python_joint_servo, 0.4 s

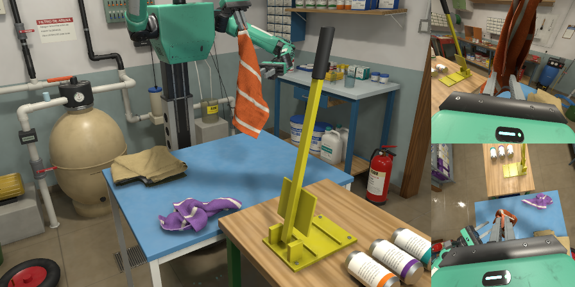R joints 130 12 -123 76 -73 61 56, 748 -40 1451, 52 2 -85, 3 -100 0, 7. L joints 59 36 -65 85 135 -23 -72, 743 52 1253, 44 -89 -8, -90 -44 -2, 30. Torso joints 866. Base. Camera 1905 -784 1586, -81 42 -41, 48 88 -5
right.servo_j([2.264, 0.205, -2.140, 1.323, -1.267, 1.073, 0.978])
right.gripper.move(0.007)
left.servo_j([1.027, 0.635, -1.126, 1.484, 2.362, -0.393, -1.255])
left.gripper.move(0.030)
torso.move(0.866)
base.move(0.000, 0.000, 0.000)

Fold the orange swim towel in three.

right.servo_j([2.266, 0.204, -2.141, 1.325, -1.269, 1.074, 0.981])
right.gripper.move(0.004)
left.servo_j([1.042, 0.578, -1.131, 1.428, 2.345, -0.400, -1.249])
